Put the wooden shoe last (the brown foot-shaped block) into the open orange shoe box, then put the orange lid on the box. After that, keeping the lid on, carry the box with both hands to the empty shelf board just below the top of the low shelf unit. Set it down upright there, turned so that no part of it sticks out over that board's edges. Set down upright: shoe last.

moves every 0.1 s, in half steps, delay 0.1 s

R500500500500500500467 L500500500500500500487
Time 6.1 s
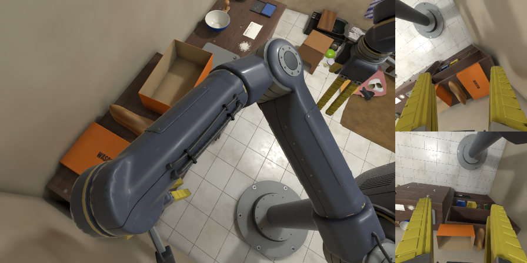C567 R592631334500600500451500413110e653586393 L477629259500600500417500444110e535590319

R497502502496504498500 L497500502496502498500
R495504506491510494500 L489502506486508495500
R491508512483520487500 L478504514473514490500
R487510517476528481500 L467504519462520486500
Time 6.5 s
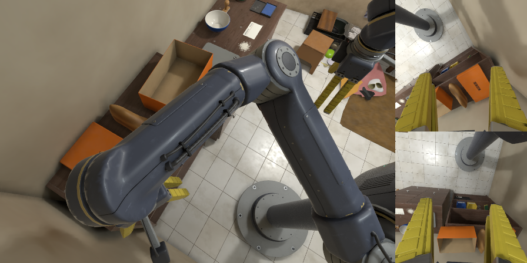C567 R591631335503600495447498415103e653588394 L476629259503600493415499447110e535591320

R483514520471534477500 L459504523454526485500
R479516523468538477500 L456506525449528485500
R479516523465540476500 L455506526448530486500
R479514523464540475500 L453504525448530486500
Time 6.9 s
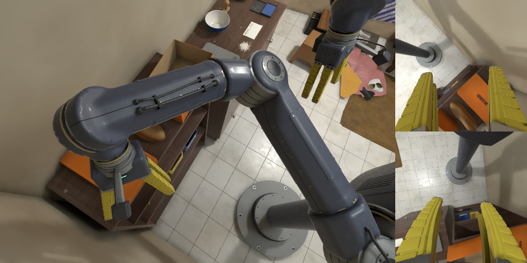C567 R587634339515594471426491434078e651598398 L467630264510590458406494465101e534604324

R479514523464540475500 L453504525448530486500
R478516524465540473500 L453504525447530489500
R479516525465540473500 L453506525447532489500
R479516525465540473500 L453506525448532486500e504576512
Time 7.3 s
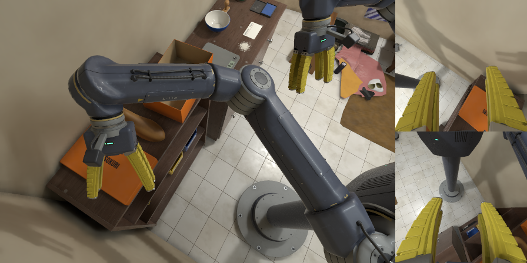C567 R582637344519579442408494461078e650612402 L457630270504566425401495490098e533620328

R479514525465538473500 L455506526448530486500
R477514527465538473500 L456506528448530486500
R477514527465536473500 L456508528446530485500
R477512527463536473500 L457508529446532485500
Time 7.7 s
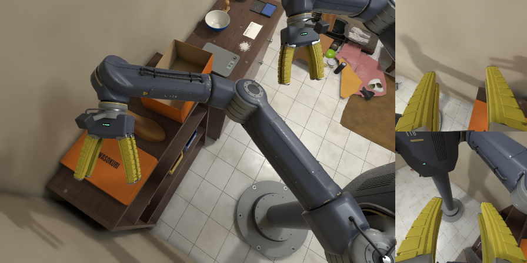C567 R578640350513558419401508489078e652628405 L447632275491533406401507512098e534637330

R476512528463536473500 L457510532448532484500
R475514531464534472500 L458508534446530485500e520580497
R475512531463534470500 L457508532448530486500
R477512532461534471500 L455508533449532485500
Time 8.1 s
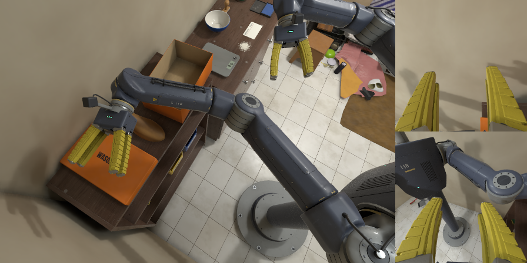C567 R572643356500532405405529510078e655643407 L437633282471498404408527527098e537655330

R478512534461534471500 L456506535448534484500
R476514535461532471500 L457506537448534484500
R475514533460532470500 L457504537449534485500
R476516535460532470500 L457504539451536484500
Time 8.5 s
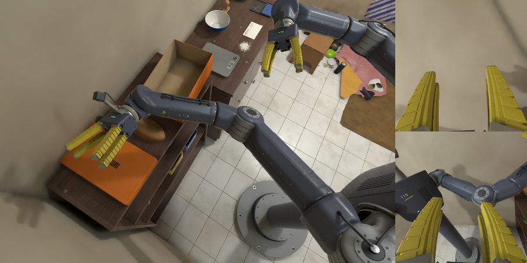C567 R567646364481507402418554520078e661657406 L428635290448470420420550534098e541671328

R476516535459532471500 L459504538451538484500
R476516535459532471500 L463504537453538483500
R476518538457532469500 L467506537454540482500
R476516538457532469500e547542493 L471506539456542481500
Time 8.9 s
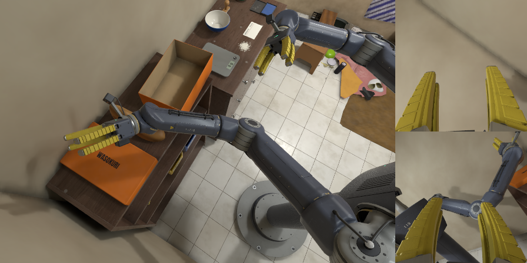C567 R562649371458485411438576517078e669669405 L419636299425455451437571532098e545685323

R476518538456532471500e546538491 L479510538457542479500
R474518539456532471500 L485516536457540479500
R477518542454532472500 L493520538458540477500
R477514542453532473500 L497522540459540475500
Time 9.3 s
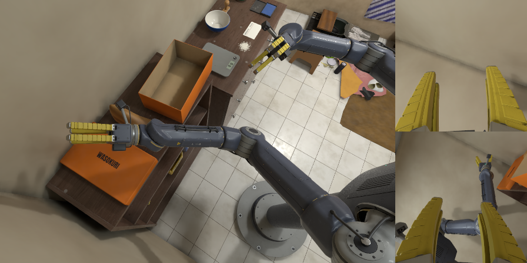C567 R556653380434471430459591501078e678678403 L414640307409460490458588522098e548694319

R477514542453532473500 L504524539459540475500e487524475
R474514542453530473500 L507530540459538475500e477522472
R472516543451532474500 L509532538459538475500e471514474
R473514545452532476500 L510532540459538478500
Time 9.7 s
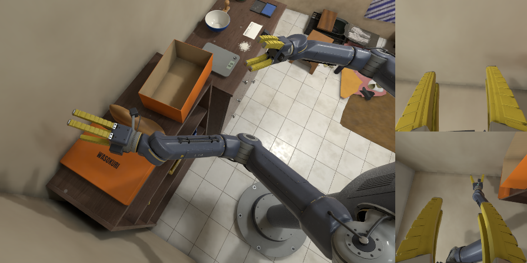C567 R551656389415467458476594475078e685684401 L415646317405480526480598502098e546699315

R475516543452532476500 L513534540457538479500
R475516543454532475500 L513534540456538481500
R475518543454532475500 L513534540454538482500
R475520543454532475500 L511536539453538483500
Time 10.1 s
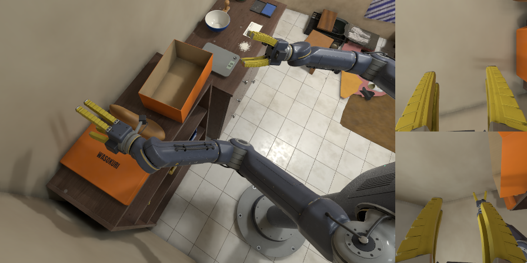C567 R545660399404475490484583447078e688687399 L418655326415507552492596474098e539700310

R475522541454532475500 L510538537451536484500
R478522541454534475500 L511538534450538487500
R478522541454532475500 L513540530450538487500e457454502
R477524539452532476500 L516542528450536487500
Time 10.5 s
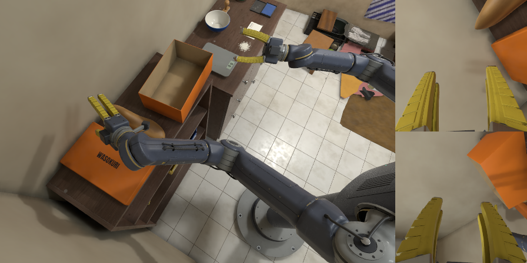C567 R540665408402496518483563424078e683688398 L420664334433537565491582443098e529695307

R479524538453534477500 L519542529448534486500
R479524535455534479500 L519544526448534486500
R477520537455534479500 L519542523449534485500
R477518537455534479500 L523542525449534485500
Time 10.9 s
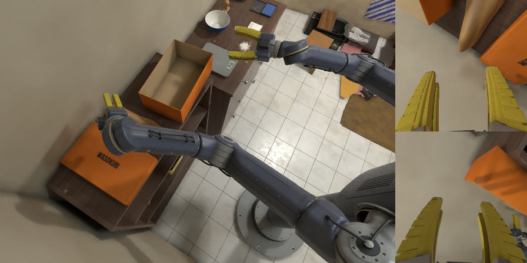C567 R536671417410521538472538412078e672688397 L424674340454567559480557420098e522685308

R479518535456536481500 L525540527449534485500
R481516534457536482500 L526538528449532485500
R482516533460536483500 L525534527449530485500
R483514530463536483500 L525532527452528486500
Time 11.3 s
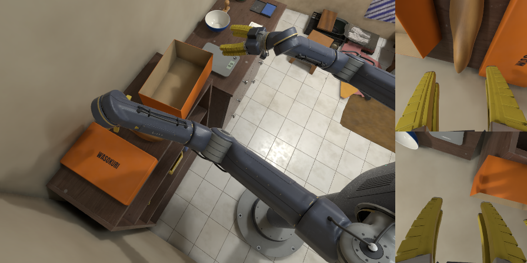C567 R532675425426547548452513413078e656684396 L429683345475589538464527411098e518675310

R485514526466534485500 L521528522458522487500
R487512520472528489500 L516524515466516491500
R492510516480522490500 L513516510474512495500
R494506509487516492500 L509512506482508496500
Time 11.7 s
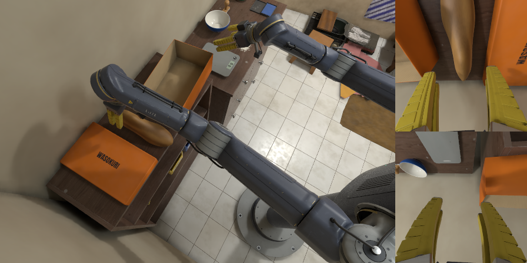C567 R529678430442565549435499424078e641678393 L433688349487598512451505413098e514664311

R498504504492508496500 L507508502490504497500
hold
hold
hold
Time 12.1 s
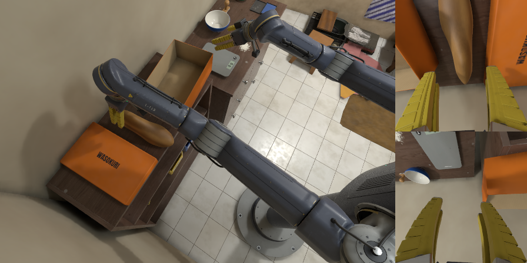C567 R528679431447569549431497428078e637675392 L435690350489599506449500414098e513662311

L502502499
L508514494499500498500
L514530489
L519550486499502498500
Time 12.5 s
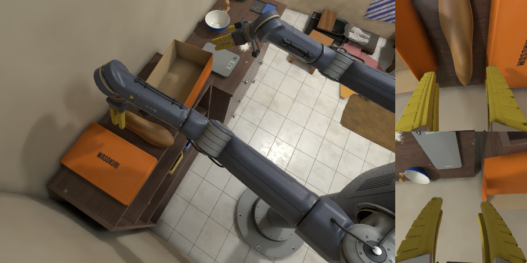C567 R528679431447569549431498428078e637675392 L436692349490599506449500414098e514663311

L519562486499502498500
L514566489e512556486
L506562495
L500552497
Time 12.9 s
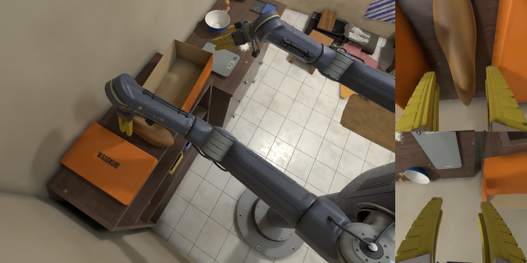C567 R528679431447569549431498428078e637675392 L439704347491599506448500415098e518674310

L502542499
L500528500
L500520500
L500510500
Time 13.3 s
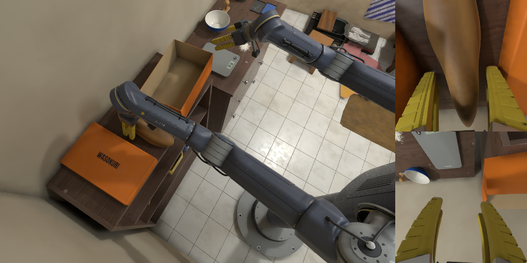C567 R528679431447569549431498428078e637675392 L439713347491599505448500415098e518680308

hold
hold
L500500500500500500460
L500500500500500500460
L500500500500500500460
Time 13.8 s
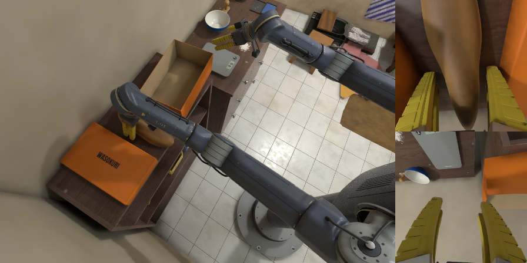C567 R528679431447569549431498428078e637675392 L439713347491599506448500415098e519681307

L500500500500500500460
L500500500500500500460
L500500500500500500460
L501500502500500500490
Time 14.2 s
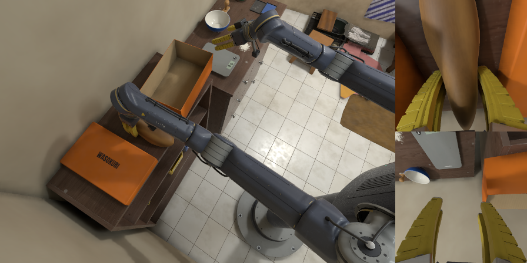C567 R528679431447569549431498428078e637675392 L439713346491599506448500415063e518681307

L501500502500500500490
L501500502500500500490
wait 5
L500482500
L500462500
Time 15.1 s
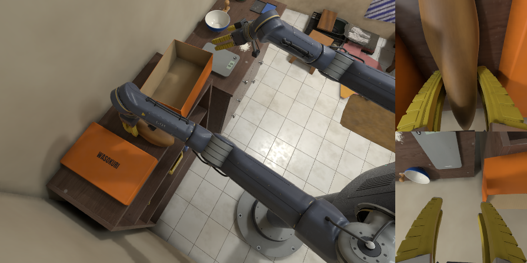C567 R528679431447569549431498428078e637675392 L439713346491599505448500415062e519681307

L498430501
L500406500
L500390500
R500498500500502500500 L501388502499498498500
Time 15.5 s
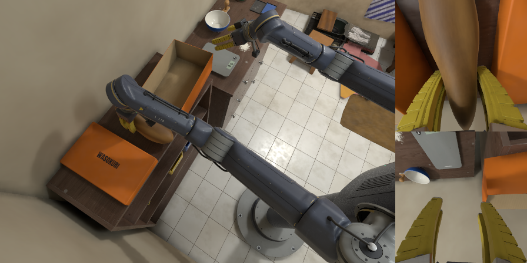C567 R528679431447569549431498428078e637675392 L439701347490599506448500415062e519674311

L510398510499488498500
R500500500 L520414520499476498500
L529442526500468500500
L531466529500466500500e525476524
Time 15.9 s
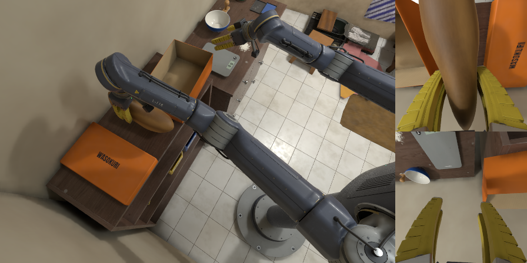C567 R528678431447569549430498428078e637675391 L441680349491599505456500410062e520658318

L533486531499464498500
L531492532499462498500
L534496532499462498500
L534498532500464500500
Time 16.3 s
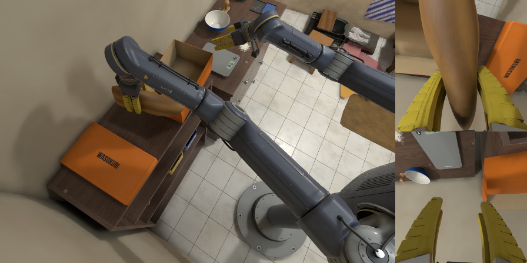C567 R528679431447569549430498429078e637675391 L448676355490599502482500402062e526654323

L533498531500466500500
L533498531499464498500
L533496531499464498500
L533496531500464500500
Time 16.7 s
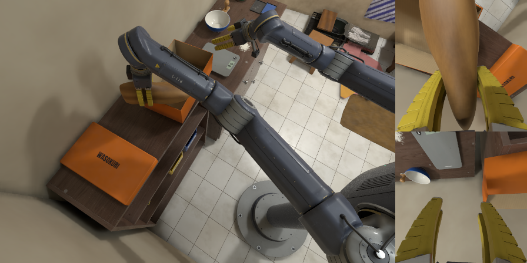C567 R528679431447569549430498429078e637675391 L455676362489599499510500400062e532652328

L533496531502464499500
L533498531502464499500
L533498531502464499500
L534496529500462500500
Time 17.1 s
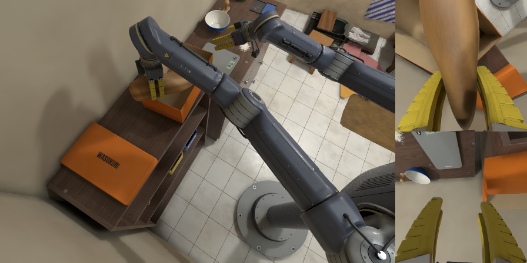C567 R528679431447569549430498429078e637675391 L462677369490599496536500407062e537649331

L533496531499462498500
L533498531499464498500
L533498531502464499500
L534496532503464500500
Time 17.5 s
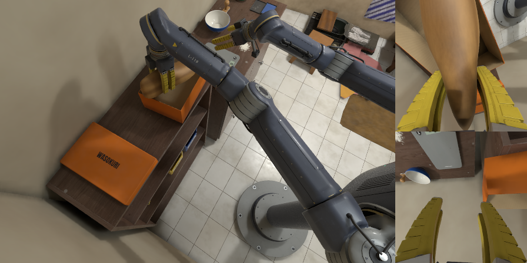C567 R528679431447569549430498429078e637675391 L469677375492599493561499421062e541645334

L533498531500464500500
L531500529502466499500
L527504527502470499500
L523512521502476499500e503504500
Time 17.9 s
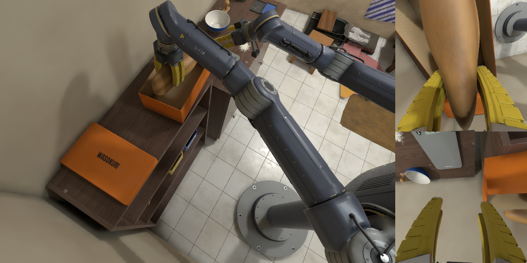C567 R528679431447569549430498429078e637675391 L476677382494599491580500440062e545641335

L514518512502484499500e502514499
L506520505502492499500e503514500
L502510503
L501502502
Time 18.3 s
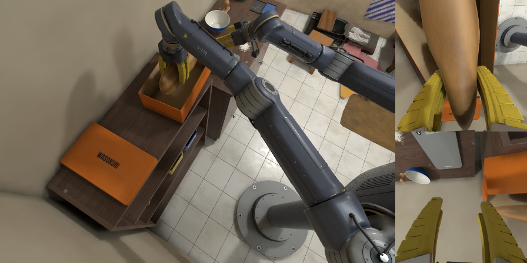C567 R528679431447569549430498429078e637675391 L479681385495599491588500452062e545643335

L500498500500500500500
hold
L500496500
hold
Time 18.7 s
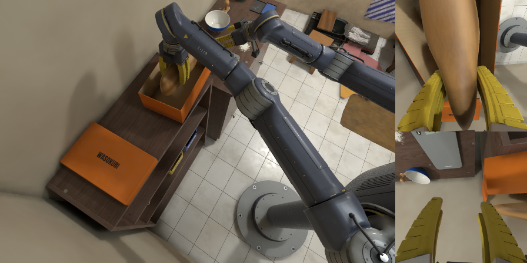C567 R528679431447569549430498428078e637675391 L479682385495599491588500452062e545643335

hold
L500510500
L500528497
L500550497
L500564497
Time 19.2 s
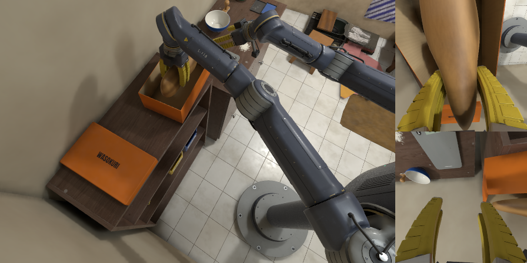C567 R528679431447569549430498428078e637675391 L479686385495599491588500452062e545645335

L499570498
L499568498
L500560500
L501552502
